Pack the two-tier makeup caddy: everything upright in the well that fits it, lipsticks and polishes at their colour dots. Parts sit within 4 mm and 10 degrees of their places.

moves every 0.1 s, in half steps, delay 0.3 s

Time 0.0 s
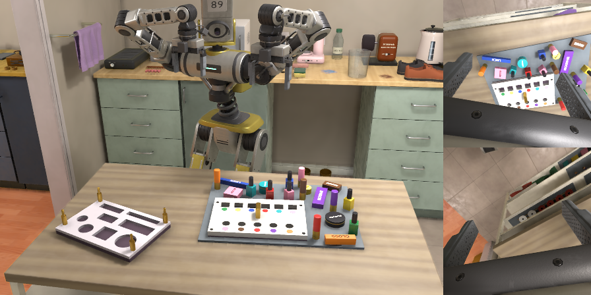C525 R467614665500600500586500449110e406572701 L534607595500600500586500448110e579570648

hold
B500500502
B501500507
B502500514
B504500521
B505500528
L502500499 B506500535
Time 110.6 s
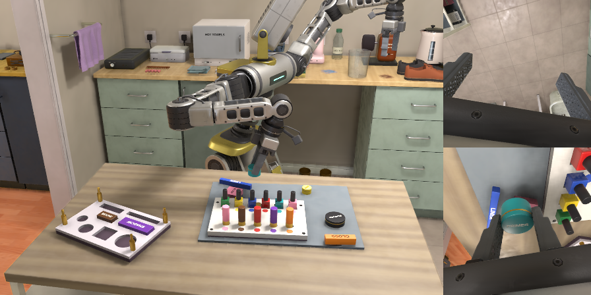C525 R519662558465594499504500400038e467616563 L664607699500600500562500579110e616570750

R491500495e490498507
Re495498504
hold
hold
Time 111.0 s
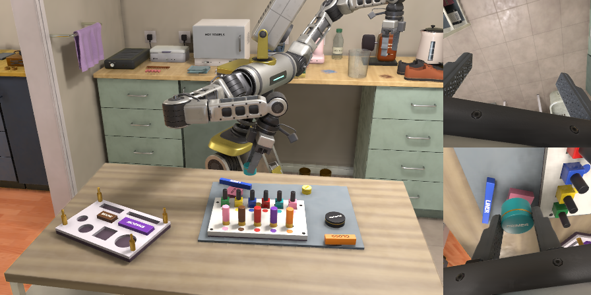C525 R516660557465593498505500400038e464615564 L664607699500600500562500579110e616570750

hold
R500500500
hold
hold
hold
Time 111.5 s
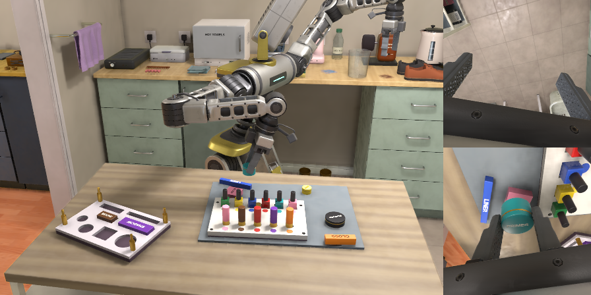C525 R516660557465594498506500400038e463615565 L664607699500600500562500579110e616571750

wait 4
R507496486501496497500
R514492469502492495500
R517484443500488491500
R516478422501482488500e508496494
R497476410502480486500e499512498
R474478408502480486500
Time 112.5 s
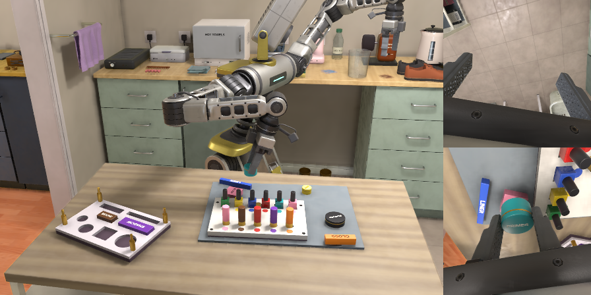C525 R517659554467594498509500400038e464614564 L664607699500600500562500579110e616571750

R448482419501480488500
R430486432501480488500
R427490449502482490500
R428494461503484492500e470528521
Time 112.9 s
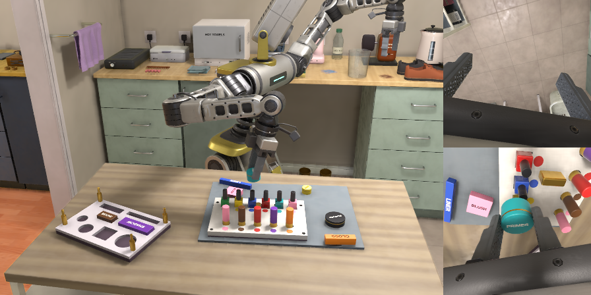C525 R517654535477597495522501403038e464615565 L664607699500600500562500579110e616571750

R425496467502486495500e469520524
R413500471502486495500e468514526
R405500472502484495500
R401502474500484496500
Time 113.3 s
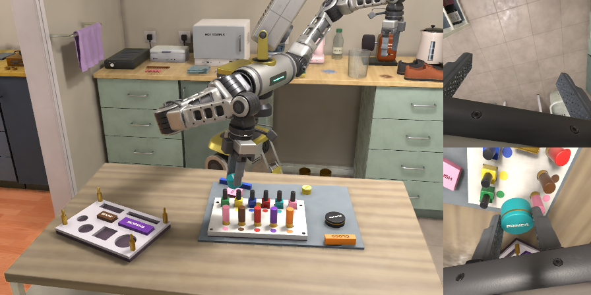C525 R501652523485599495536500407038e457623569 L664607699500600500562500579110e616570750

R398504478501484497500e474506525
R398506482500486500500e472492529
R397508485499486503500e471484532
R396510487499486503500e474478528
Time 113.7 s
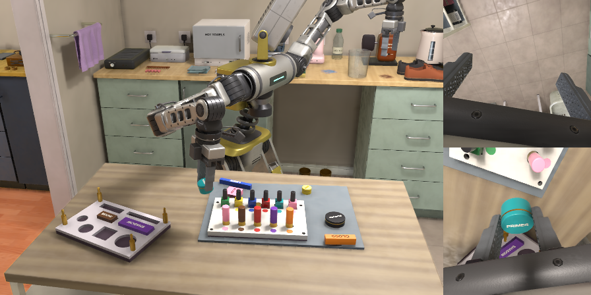C525 R481652517490599495546500411038e451626575 L664607699500600500562500579110e616571750

R397510489497488504500e474476530
R396512492495490504500e478480528
R396514492495490507500e484488521
R397518494495490507500
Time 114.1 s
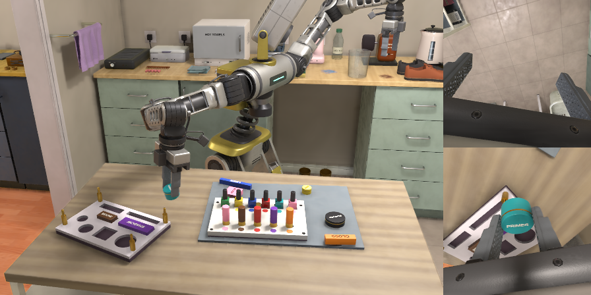C525 R458654513491599494555500417038e445623582 L664607699500600500562500579110e616571750

R396522496494492510500
R397526498494492510500
R398530500492492511500
R400536499490494511500e494510510
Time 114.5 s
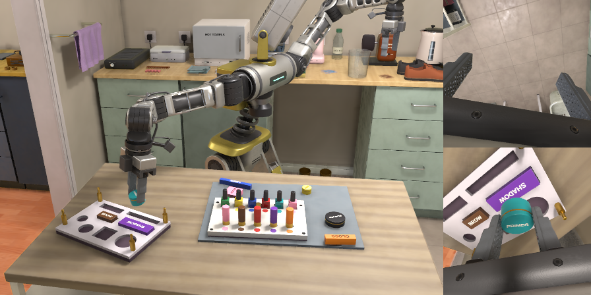C525 R435657511487599490562500421038e441620587 L664607699500600500562500579110e616570750

R410544501492496511500e497518508
R428550501492498511500
R447548501491498509500
R471540500492498506500
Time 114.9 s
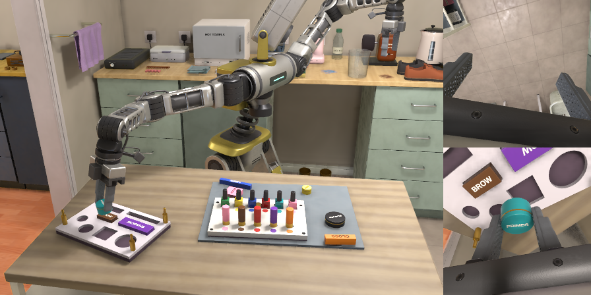C525 R412664511481597483566500425038e439621590 L664607699500600500562500579110e616571750

R491528500495500504500
hold
R500502500
hold
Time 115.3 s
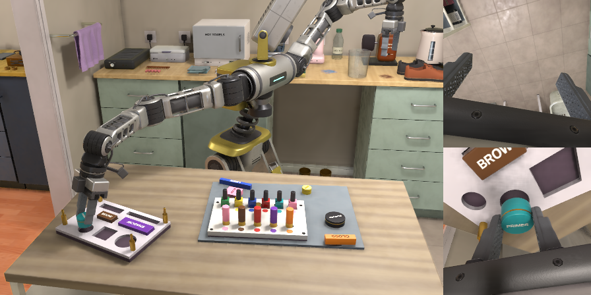C525 R400674511475594477567500426038e438624592 L664607699500600500562500579110e616571750

hold
hold
R503500501
R504500503
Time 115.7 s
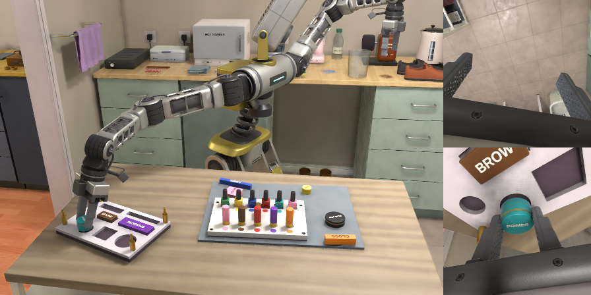C525 R400676511474594476567500426038e438625592 L664607699500600500562500579110e616571750

R501504502
R500508500
R500510500
R500508500
R500508500
